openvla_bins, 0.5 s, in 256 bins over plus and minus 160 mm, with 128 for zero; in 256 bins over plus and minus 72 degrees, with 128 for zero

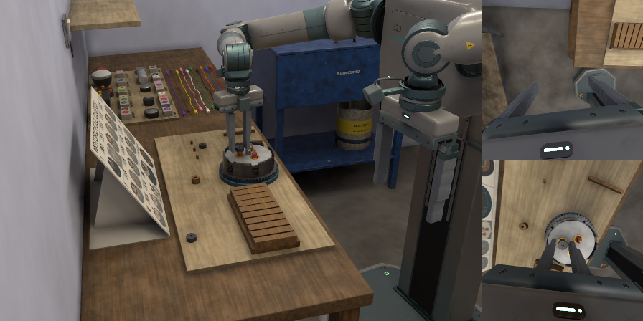R -5 -43 1476, 2 89 46, 90 -21 37, 33. L 285 59 895, 2 89 46, -41 -42 81, 128. Base. Camera 1552, -2 -89 -46

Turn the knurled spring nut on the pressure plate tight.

128 128 128 126 35 79 65 128 128 128 128 128 128 255 128 128 128
